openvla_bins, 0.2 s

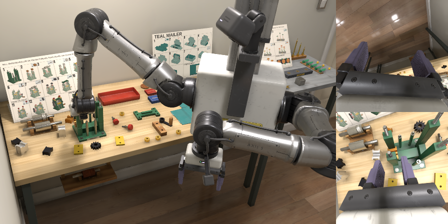R -394 -2 1579, -35 17 92, 91 -17 38, 38. L 89 188 986, -7 84 54, -98 -15 11, 94. Base. Camera 1043, 7 -84 -54

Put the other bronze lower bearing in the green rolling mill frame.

116 99 140 103 147 129 133 128 128 128 128 128 128 255 128 128 128
